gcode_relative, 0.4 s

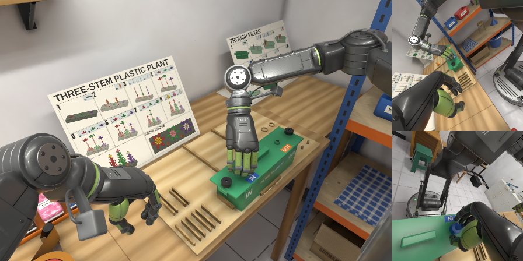R 405 -142 119, 0 0 -100, -80 60 0, 34, tips 15 22 124, 21 71 126, 4 72 125, -13 71 121, -28 73 109. L 389 184 201, -1 0 -100, -1 100 0, 20, tips 15 -30 124, 24 -64 126, 6 -65 126, -10 -40 66, -21 -39 60. Base. Camera 110 300 614, 59 -54 -60, -67 -74 0

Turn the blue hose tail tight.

T1 G91 G1 X1.2 Y1.3 Z-1.1 A0.3 B0.4 C49.5 S34.1
T2 G91 G1 X-0.3 Y0.8 Z0.0 A0.0 B0.0 C0.0 S19.5
